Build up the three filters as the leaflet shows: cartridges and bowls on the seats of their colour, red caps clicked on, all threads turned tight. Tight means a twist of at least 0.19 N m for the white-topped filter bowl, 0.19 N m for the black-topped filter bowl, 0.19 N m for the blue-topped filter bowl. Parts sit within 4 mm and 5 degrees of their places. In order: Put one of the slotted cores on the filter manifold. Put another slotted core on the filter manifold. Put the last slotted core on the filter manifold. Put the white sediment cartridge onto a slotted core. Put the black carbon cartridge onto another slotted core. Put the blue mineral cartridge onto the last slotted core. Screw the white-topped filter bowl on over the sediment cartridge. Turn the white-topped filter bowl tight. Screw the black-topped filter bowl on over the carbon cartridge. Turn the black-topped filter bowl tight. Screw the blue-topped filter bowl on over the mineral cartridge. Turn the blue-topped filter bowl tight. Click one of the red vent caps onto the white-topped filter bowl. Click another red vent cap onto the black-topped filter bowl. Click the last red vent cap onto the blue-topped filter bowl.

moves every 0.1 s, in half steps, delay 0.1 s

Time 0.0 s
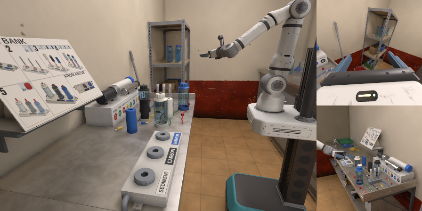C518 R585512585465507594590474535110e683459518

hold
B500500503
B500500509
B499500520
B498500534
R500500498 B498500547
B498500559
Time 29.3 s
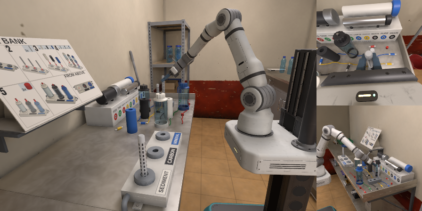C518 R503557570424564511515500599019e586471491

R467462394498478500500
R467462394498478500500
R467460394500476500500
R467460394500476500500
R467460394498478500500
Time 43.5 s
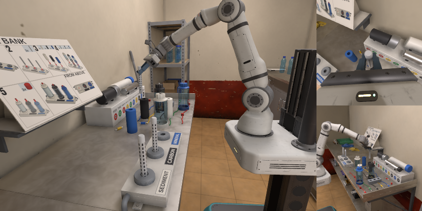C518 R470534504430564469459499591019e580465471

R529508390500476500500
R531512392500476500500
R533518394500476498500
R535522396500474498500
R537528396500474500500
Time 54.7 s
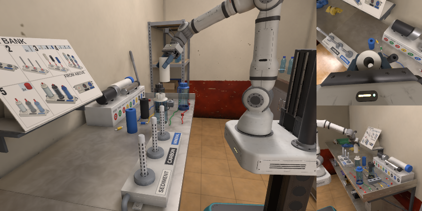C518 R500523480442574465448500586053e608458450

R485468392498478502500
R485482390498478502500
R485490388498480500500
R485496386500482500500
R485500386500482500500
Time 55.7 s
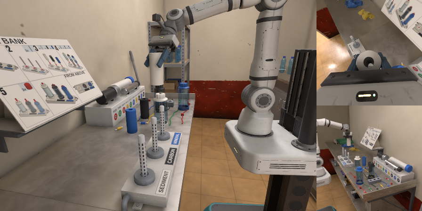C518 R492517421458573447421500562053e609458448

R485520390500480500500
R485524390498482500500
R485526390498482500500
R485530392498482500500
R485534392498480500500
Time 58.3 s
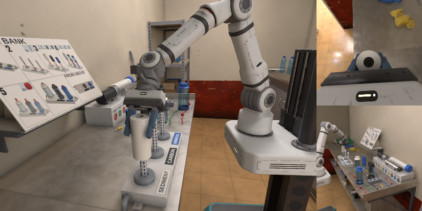C518 R484559358482573434404500526053e568468430

R502556502
R500540500
R500530500
R502524500
R502514502502500500500
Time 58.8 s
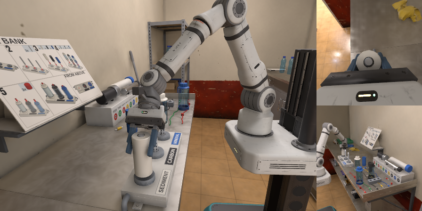C518 R484571358482573434404500526053e562472427

hold
hold
hold
R498502500500500500525
hold
hold
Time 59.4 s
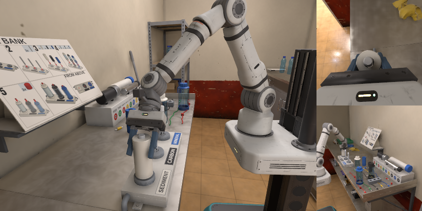C518 R484572358482573434404500526053e562473427

hold
R500498500
hold
hold
hold
hold
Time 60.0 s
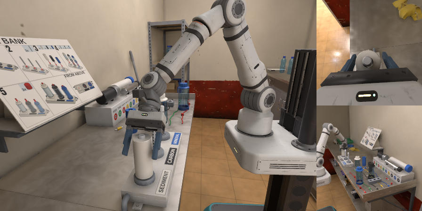C518 R484573358482573434404500526078e561473427

hold
R506490518
R512480540
R516470560
R519464572500502500500
R513454582500508500500
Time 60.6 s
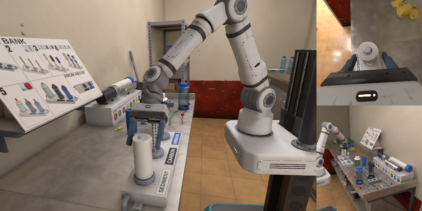C518 R486568367482573434404500527078e565470431

R505448588500514500500
R495450594500520500500
R489460600500524500500
R489470606500526500500
R489476608500528500500
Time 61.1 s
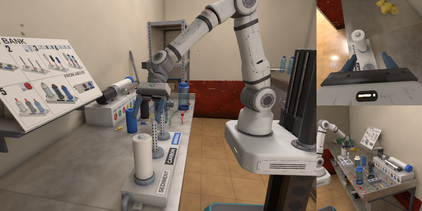C518 R486556392471573438409500542078e578463442

R489484608500528500500
R487490610500526500500
R487494612500526500500
R487496612500526500500
R489500610500526500500
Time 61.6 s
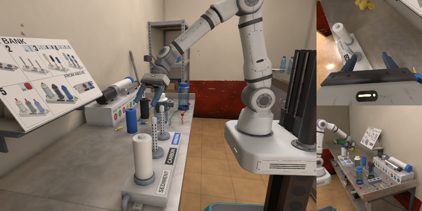C518 R483553419458572445421500561078e587460449

R489500612500526500500
R489500612500526502500
R489500612500526502500
R489500612502526500500
R487500612502526500500
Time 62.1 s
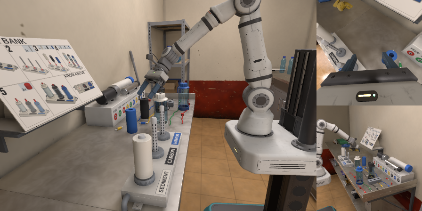C518 R480552449446571456437500578078e588460454

R489502612500526500500
R489502614500526500500
R489502614500526500500
R491504612500526502500
R491506612502526502500
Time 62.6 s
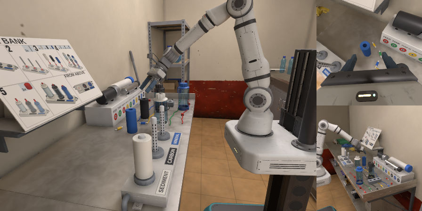C518 R477553482436571471460501591078e585462461

R491508612502526500500
R491510606500524500500
R493512596500522500500
R495510572502516500500
R496508546502512502500
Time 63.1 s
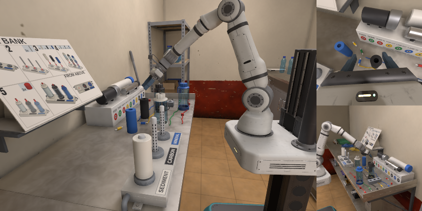C518 R475555509431571485480501598078e580465470

R498504522
R500502506500502500500
hold
hold
hold
R498516500
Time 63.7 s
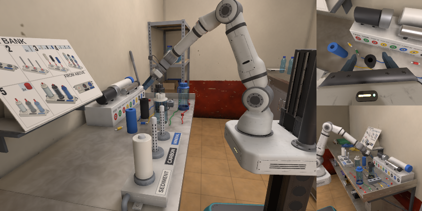C518 R475556514430571488484500599078e578466472

R498536500
R496560500
R492574498
R482580496
R474578496
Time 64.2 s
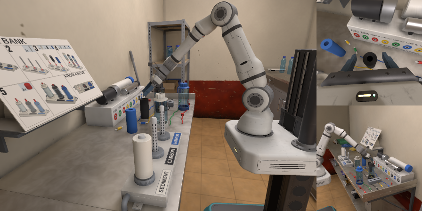C518 R474567514430571488483500599078e573469476

R474564496
R478548498
R484534496
R488526496
R494514498
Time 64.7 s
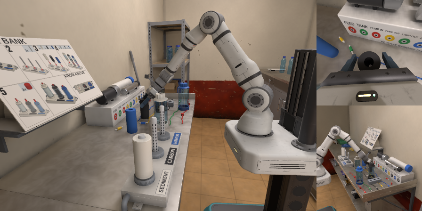C518 R467583513430570488483500599078e562476482

hold
hold
R502498502500500498460
R500498502500500498460
R500498500500500500460
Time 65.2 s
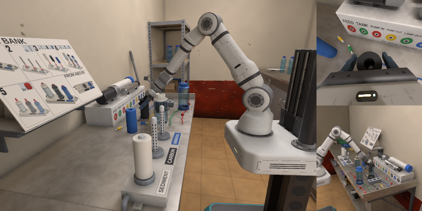C518 R467585512430571488483500599078e561477482

R500500500500500500460
R500500500500500500460
R500500500500500500460
R500500500500500500490
R500500500500500500490
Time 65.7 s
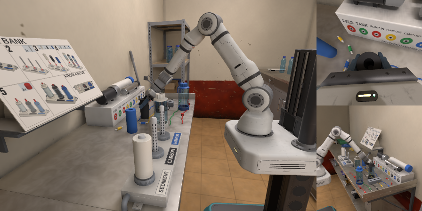C518 R467585513431571488483500599053e561477482

R500500500500500500490
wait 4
R500478498
R502454494
R506428472500492502500
R508414450500484502500
R510408438500480500500
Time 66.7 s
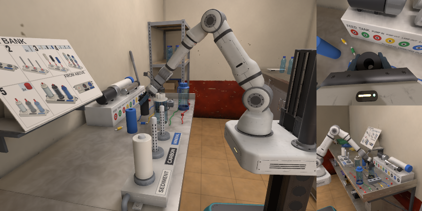C518 R467577510431571487481500598053e565473478

R512408434500480500500
R512410432500480500500
R511412428500478500500
R513416424498478500500
R515422420498478500500
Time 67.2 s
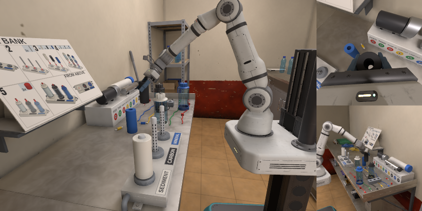C518 R470553492434571475464500593053e578464467

R515428414500476500500
R515436408500476502500
R517446402500476502500
R519454398498478500500
R521464396498478500500
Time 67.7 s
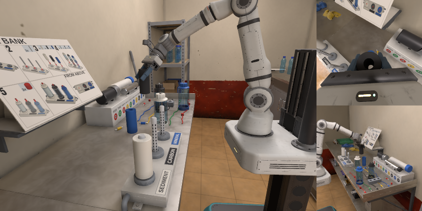C518 R474536472440571463447499585053e589460457

R521474392500476500500
R521482390500476500500
R521490390500478500500
R521496390498480500500
R521500390498480500500
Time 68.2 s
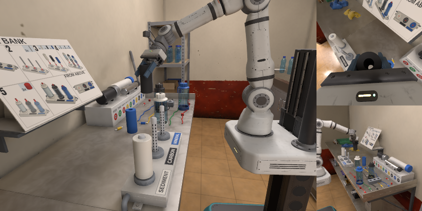C518 R479529443449571451431500572053e596459451

R521504390500480500500
R521506390500478500500
R523510390498478500500
R521516394498480500500
R519522400500480500500
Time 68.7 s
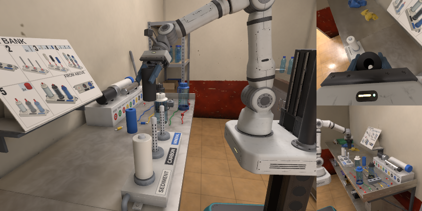C518 R485530414459571443418500558053e597458448

R519524410500482500500
R514522434500486500500
R510516458500490500500
R504508480
hold
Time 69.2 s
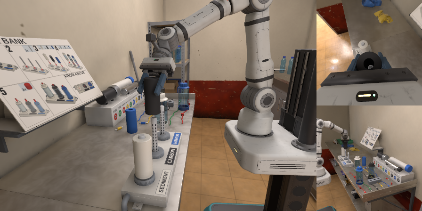C518 R490536390469571437410500544053e593459445

hold
hold
hold
R502508506
R504518510
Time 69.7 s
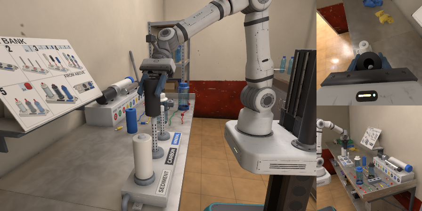C518 R490536389469571437410500543053e592459445

R502526508
R500532502
R500548500
R502562500
R500574502
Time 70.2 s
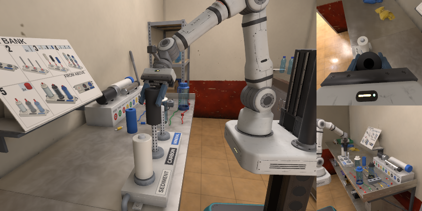C518 R490544390469571436410500543053e589460444

R500580502
R502578502
R502572500
R502556500
R502540500
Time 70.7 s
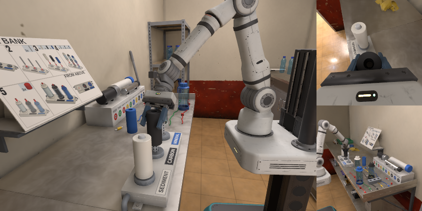C518 R490566390469570436410500543053e578463442

R502528502
R502524502502500498500
R500514502
hold
R502504502
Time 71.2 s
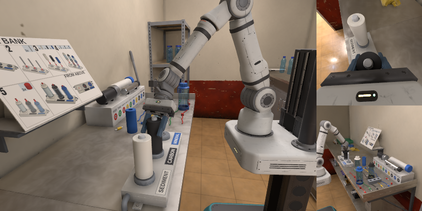C518 R490572390469571436410500543053e573465441

hold
R502504502500500500525
hold
hold
hold
hold
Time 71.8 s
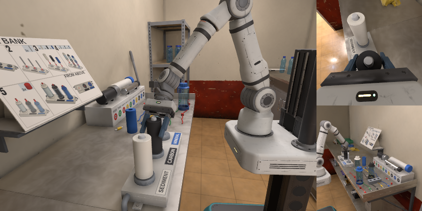C518 R490573390469571436410500543069e573465441

hold
hold
R500500500
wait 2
R508490518
R518478538
R528466558
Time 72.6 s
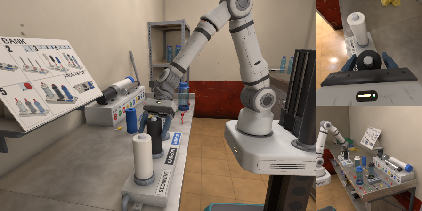C518 R491572392469571436410500543078e574465441

R530460568
R511452572500504500500
R487446574500506500500
R463460582500508500500
R447478592500508500500
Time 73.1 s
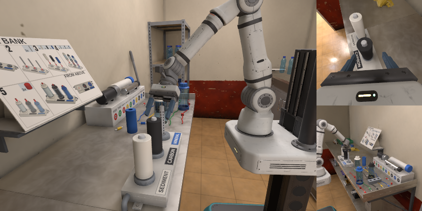C518 R495562407468571437411500545078e586461448

R439490596500508500500
R439494598500508500500
R443496598500508500500
R443496598500508500500
R441496596502508500500
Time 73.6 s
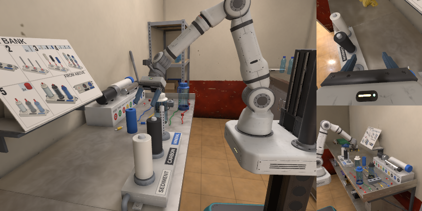C518 R480557435464570439414500552078e577463455

R441498596502510500500
R445498592500508500500
R451498584500508500500
R462498564
R474498542500504502500
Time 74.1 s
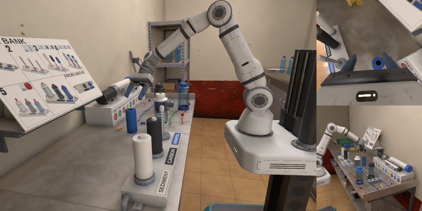C518 R465556460460571442418501558078e565470465

R488498520
hold
hold
hold
hold
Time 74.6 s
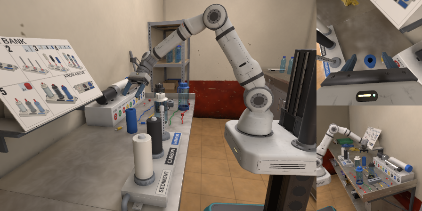C518 R462556466458571443419500559078e562472468

R498516498
R498536496
R498560496
R496576494
R490580486
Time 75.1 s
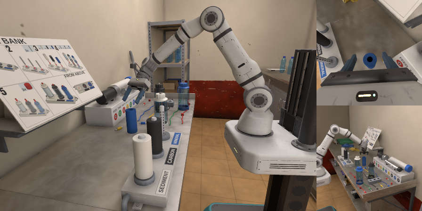C518 R461565465458570443419500559078e559474469

R484576478
R484564476
R488550480
R492534488
R494524490502500500500
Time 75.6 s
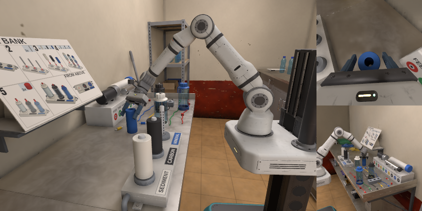C518 R457583460458570442419500559078e549481470

R496512494
hold
hold
R502500502500500500460
R500500500500500500460
R500500500500500500460
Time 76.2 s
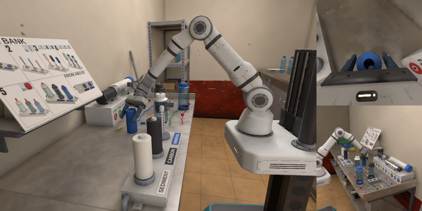C518 R457585459458571443419500559078e548482469

R500498500500500500460
R500500500500500500460
R500500500500500500460
R500500500500500500490
R500500500500500500490
R500500500500500500490
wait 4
R502478498
